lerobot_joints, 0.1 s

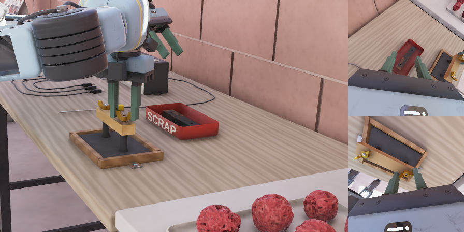R joints 133 30 -90 106 -78 92 17, 474 -99 99, 1 0 -100, 86 -51 0, 37. L joints 109 45 -53 104 -101 75 10, 609 163 184, 51 -49 -71, -69 -72 0, 50. Torso joints 349. Base. Camera 387 -1215 415, 16 95 -28, 99 -16 4
{"right_j1.pos": 133.4, "right_j2.pos": 29.6, "right_j3.pos": -90.2, "right_j4.pos": 105.5, "right_j5.pos": -78.4, "right_j6.pos": 92.5, "right_j7.pos": 16.7, "right_grip.pos": 33, "left_j1.pos": 108.6, "left_j2.pos": 44.7, "left_j3.pos": -53.2, "left_j4.pos": 103.5, "left_j5.pos": -101.0, "left_j6.pos": 74.9, "left_j7.pos": 10.4, "left_grip.pos": 46, "t1.pos": 349.3, "forward.pos": 0.0, "left.pos": 0.0, "turn_left.pos": 0.0}

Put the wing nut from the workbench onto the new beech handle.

{"right_j1.pos": 133.3, "right_j2.pos": 29.6, "right_j3.pos": -90.2, "right_j4.pos": 105.2, "right_j5.pos": -78.2, "right_j6.pos": 92.6, "right_j7.pos": 16.3, "right_grip.pos": 45, "left_j1.pos": 108.7, "left_j2.pos": 44.6, "left_j3.pos": -53.2, "left_j4.pos": 103.5, "left_j5.pos": -101.1, "left_j6.pos": 74.9, "left_j7.pos": 10.5, "left_grip.pos": 46, "t1.pos": 349.2, "forward.pos": 0.1, "left.pos": -0.1, "turn_left.pos": 0.0}
